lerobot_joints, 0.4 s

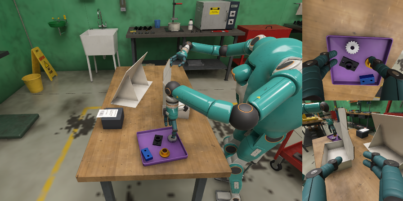R joints 41 59 -19 80 125 -66 22, 550 -244 1011, 29 89 -36, 95 -31 -1, 50, tips 0 -34 145, 12 33 146, -12 33 147. L joints 60 64 -49 90 78 -91 -29, 492 334 884, 0 0 -100, -43 90 0, 77, tips 0 48 146, 12 -45 147, -12 -46 147. Torso joints 482. Base. Camera 415 1014 1495, 21 -81 -54, -97 -24 -2
{"right_j1.pos": 41.5, "right_j2.pos": 59.3, "right_j3.pos": -18.8, "right_j4.pos": 79.6, "right_j5.pos": 125.0, "right_j6.pos": -66.1, "right_j7.pos": 22.2, "right_grip.pos": 40, "right_thumb_x.pos": 0.0, "right_thumb_y.pos": -33.9, "right_thumb_z.pos": 145.4, "right_index_x.pos": 11.5, "right_index_y.pos": 33.3, "right_index_z.pos": 146.2, "right_middle_x.pos": -11.5, "right_middle_y.pos": 33.2, "right_middle_z.pos": 146.6, "left_j1.pos": 59.7, "left_j2.pos": 64.1, "left_j3.pos": -48.6, "left_j4.pos": 90.0, "left_j5.pos": 78.5, "left_j6.pos": -90.9, "left_j7.pos": -29.0, "left_grip.pos": 61, "left_thumb_x.pos": 0.0, "left_thumb_y.pos": 48.1, "left_thumb_z.pos": 145.6, "left_index_x.pos": 11.5, "left_index_y.pos": -45.3, "left_index_z.pos": 146.7, "left_middle_x.pos": -11.5, "left_middle_y.pos": -45.7, "left_middle_z.pos": 146.8, "t1.pos": 481.7, "forward.pos": 0.0, "left.pos": 0.0, "turn_left.pos": 0.0}

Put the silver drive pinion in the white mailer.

{"right_j1.pos": 41.5, "right_j2.pos": 59.3, "right_j3.pos": -18.7, "right_j4.pos": 79.6, "right_j5.pos": 125.1, "right_j6.pos": -66.1, "right_j7.pos": 22.2, "right_grip.pos": 40, "right_thumb_x.pos": 0.0, "right_thumb_y.pos": -34.2, "right_thumb_z.pos": 145.4, "right_index_x.pos": 11.5, "right_index_y.pos": 33.7, "right_index_z.pos": 146.1, "right_middle_x.pos": -11.5, "right_middle_y.pos": 32.9, "right_middle_z.pos": 146.6, "left_j1.pos": 55.5, "left_j2.pos": 62.0, "left_j3.pos": -50.1, "left_j4.pos": 90.1, "left_j5.pos": 74.9, "left_j6.pos": -86.5, "left_j7.pos": -24.1, "left_grip.pos": 58, "left_thumb_x.pos": 0.0, "left_thumb_y.pos": 45.6, "left_thumb_z.pos": 145.6, "left_index_x.pos": 11.5, "left_index_y.pos": -45.1, "left_index_z.pos": 146.7, "left_middle_x.pos": -11.5, "left_middle_y.pos": -45.5, "left_middle_z.pos": 146.8, "t1.pos": 482.0, "forward.pos": -0.1, "left.pos": -0.1, "turn_left.pos": 0.0}
